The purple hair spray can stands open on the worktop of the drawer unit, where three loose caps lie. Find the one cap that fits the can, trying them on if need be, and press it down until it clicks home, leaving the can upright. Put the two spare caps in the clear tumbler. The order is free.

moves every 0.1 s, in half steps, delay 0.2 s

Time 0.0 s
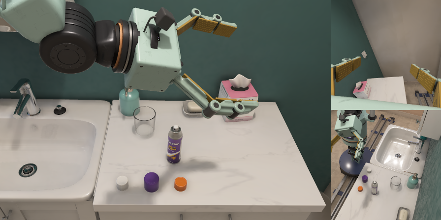C540 R539576376593527524512540409176e405456317

hold
R499508498498500501500
R497518497495502504460
R490540494490502509460
R483564492485502514460
R476586490483502521460
R471598492480502524460
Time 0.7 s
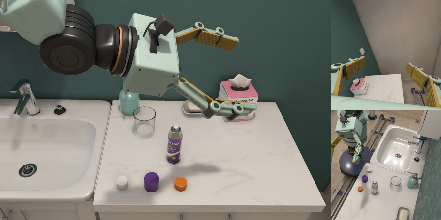C540 R537584375592534521509534406139e406457319

R462602492478502527460
R457602493479500529465
R451598495479498529500
R446594498481498530500
R442592501482496532500
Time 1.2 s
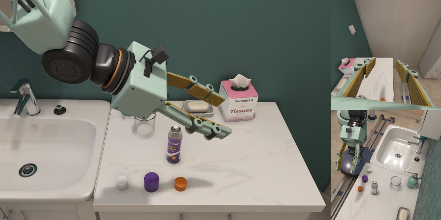C540 R527611373582556512504516401075e411460326

R439590504484494531500
R436588507486492531500
R430584511488492530500
R427580514490490532500
R424576519492488531500
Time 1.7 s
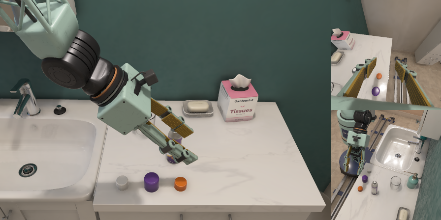C540 R509635374565576507507503400075e415465334

R427570520493488529500
R433562521495490528500
R447546519498492523500
R466528512500494516500
R481516505501496510500
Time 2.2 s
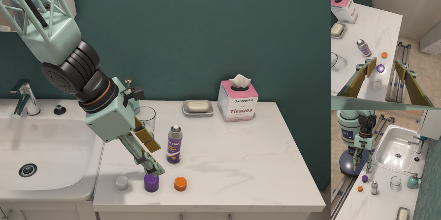C540 R491652379546589506515499401075e418469341

hold
hold
hold
hold
R501512502
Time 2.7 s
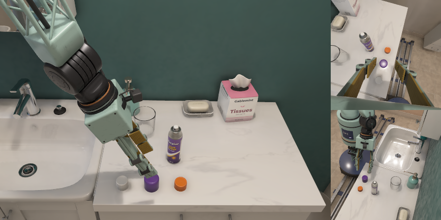C540 R489654380542591507517500401075e419469342

R501526504
R504552507
R507574509500500500485
R509588510
R507584509
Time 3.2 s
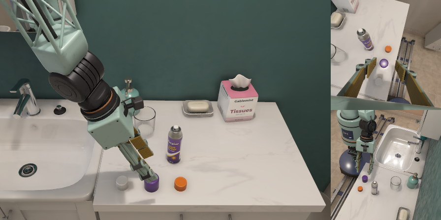C540 R489662381541591507517500401075e423473346

R505560505
R503538503
R500514500
R500504500
R500500500
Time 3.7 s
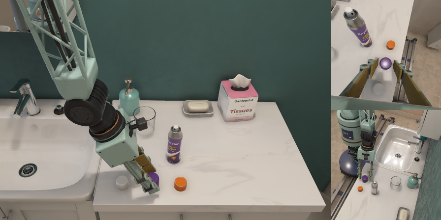C540 R491679382542591507517500401060e436487358

R500500500500498500471
hold
R500500500
hold
R500502500
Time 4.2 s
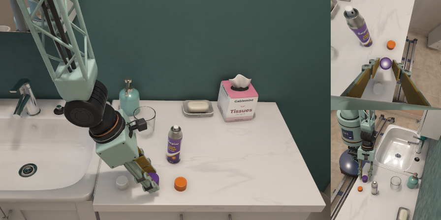C540 R491679382542591507518500402045e436487358

hold
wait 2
R500490500
R499474502
R498448507
R497430513500498500500
